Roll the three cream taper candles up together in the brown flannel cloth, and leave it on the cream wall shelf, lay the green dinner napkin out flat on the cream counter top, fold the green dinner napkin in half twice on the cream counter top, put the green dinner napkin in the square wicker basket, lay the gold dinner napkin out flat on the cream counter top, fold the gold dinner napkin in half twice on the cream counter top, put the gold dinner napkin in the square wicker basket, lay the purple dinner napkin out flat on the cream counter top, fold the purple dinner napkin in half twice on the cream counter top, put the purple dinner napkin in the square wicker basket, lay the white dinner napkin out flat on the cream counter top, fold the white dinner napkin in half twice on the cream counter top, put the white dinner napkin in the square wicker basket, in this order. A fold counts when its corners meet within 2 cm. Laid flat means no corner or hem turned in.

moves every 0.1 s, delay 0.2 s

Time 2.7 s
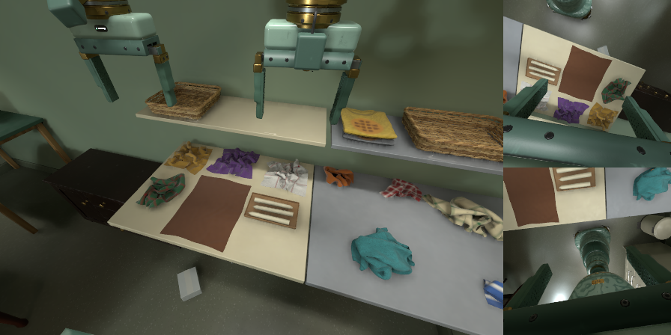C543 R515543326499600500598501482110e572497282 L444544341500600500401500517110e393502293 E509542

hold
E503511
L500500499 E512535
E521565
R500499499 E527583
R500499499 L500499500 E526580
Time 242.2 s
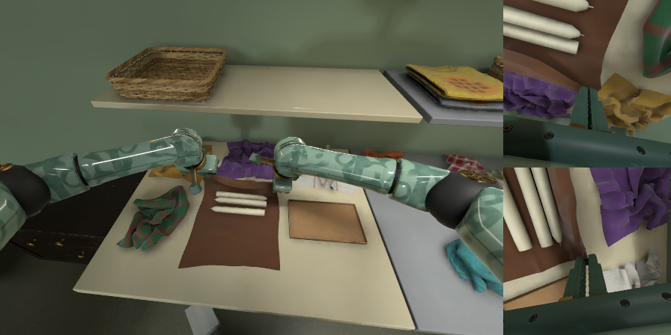C546 R518630357495591541510459591006e579567294 L458630364505591540401500510002e397568301 E506546

R499496489 L499495490500500501500
R499498489499500499500 L499498489
R500499488 L499499488
R500500487 L499501487
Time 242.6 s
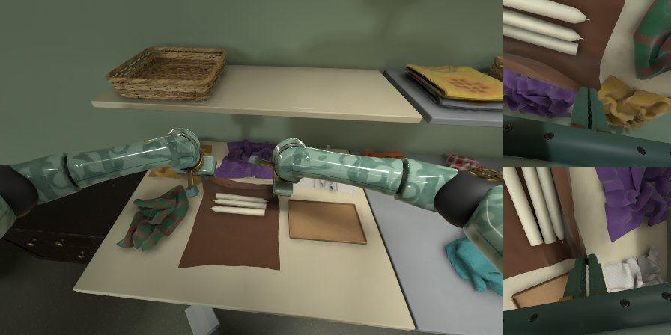C546 R518627352497591542510459591006e581566294 L457627359504591540401500511002e395567300 E506546

R499500487 L499501487
R498501487 L499501487
R499501486 L498501487
R499501487 L498501487
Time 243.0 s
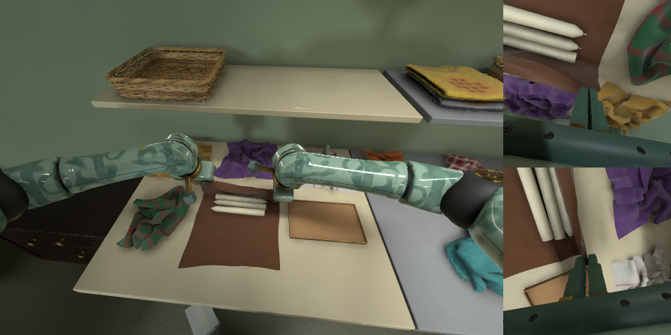C546 R518627347497591541510459591006e583566293 L457627354504591541401500510002e392567298 E506546

R499501488 L499502487
R499503488 L499503488e496498497
R499505488 L499504489499500500500
R499507488499500500500 L499507489
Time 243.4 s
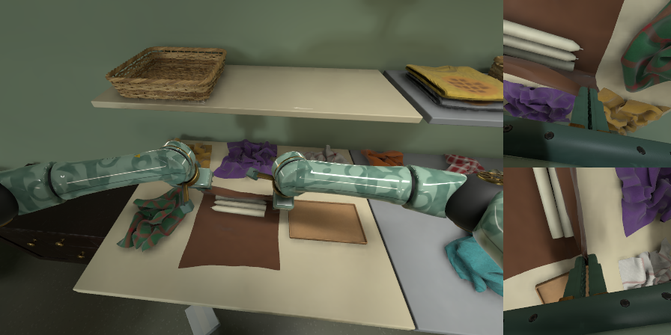C546 R517628341497591541510459591006e584567292 L456628348504591540401500510002e390568296 E506546

R499508488 L499510488499500500500
R499510490498500500500 L499510489499500500500
R499511490 L499511490498500500500
R499511492 L500511493
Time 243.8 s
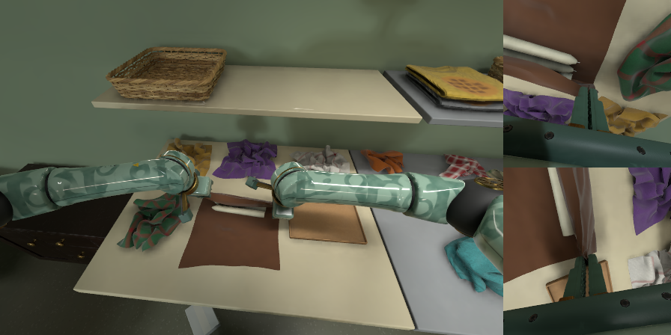C546 R517632336497592540510460591006e585569291 L456632344504592539401500511002e388568295 E506546

R499511494499500500500 L500511495499500500500
R500511496498500501500 L500511496498500500500
R500511497497500501500 L499512497498500500500
R500512498 L500513497498500500500
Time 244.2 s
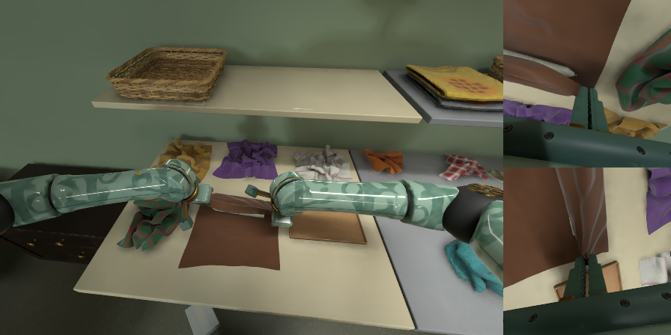C546 R516637333497593538510463592006e584572290 L455637341504593537401500510002e388570294 E506546

R499513497498500500500 L500513497497500500500
R500512498497500500500 L500512498497500500500
R500510499497500500500 L500511499498500500500
R500508498 L500508499498500501500
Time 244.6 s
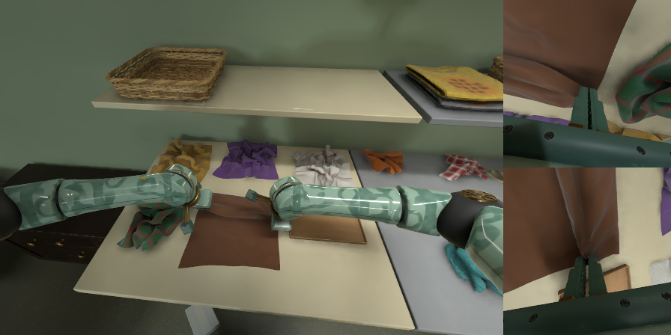C546 R516643332497594534510466594006e584574289 L455643340504594533401500510002e389573293 E506546

R500506498499500500500 L500505499
L500502499499500500500
hold
hold
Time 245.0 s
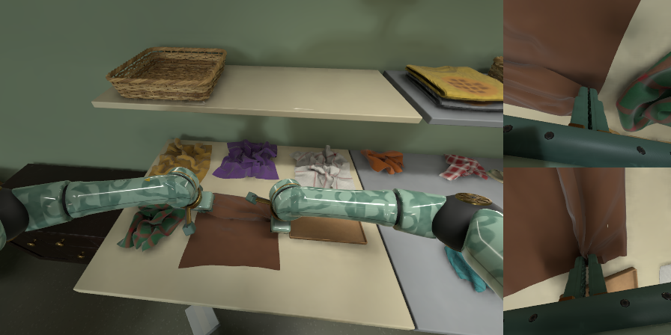C546 R516646332497595532510469594006e583576289 L455646340503595531401500510002e391574294 E506546

hold
hold
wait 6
R500502500499500500509 L500502500500500500510
R500503500499500500514 L500503500500500500517
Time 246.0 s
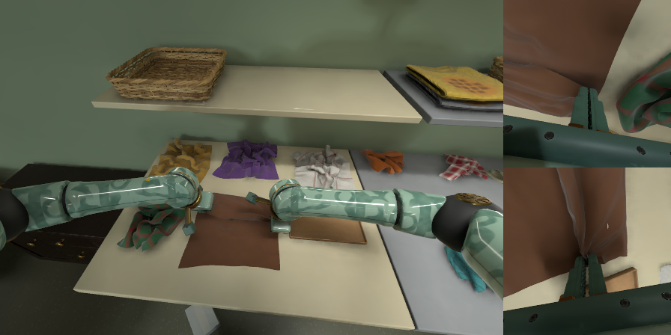C546 R516646332496595532510469594006e583576289 L455646339503595530401500510002e391574294 E506546

hold
R500498499501500500506 L500499499500500500507
R500497499 L500497499
R500497500500500500500 L500497500
